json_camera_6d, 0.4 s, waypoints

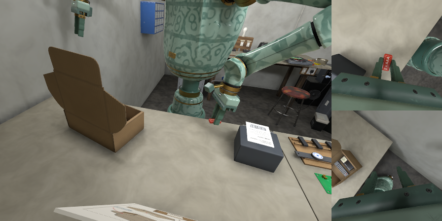R -389 -349 739, -26 88 39, -59 -47 66, 55. L 194 35 643, -21 84 51, -8 -53 84, 21. Base. Camera 414, 6 -85 -53
{"right": {"position": [-0.389, -0.349, 0.739], "rotation": [-0.761, 0.064, -0.645, -0.595, -0.466, 0.655], "gripper": 0.055}, "left": {"position": [0.194, 0.035, 0.643], "rotation": [-0.975, -0.131, -0.179, -0.083, -0.533, 0.842], "gripper": 0.021}, "base": [0.000, 0.000, 0.000]}

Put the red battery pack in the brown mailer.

{"right": {"position": [-0.389, -0.349, 0.739], "rotation": [-0.761, 0.064, -0.645, -0.595, -0.465, 0.656], "gripper": 0.055}, "left": {"position": [0.058, 0.020, 0.585], "rotation": [-0.886, 0.048, -0.460, -0.418, -0.508, 0.753], "gripper": 0.000}, "base": [0.000, 0.000, 0.000]}
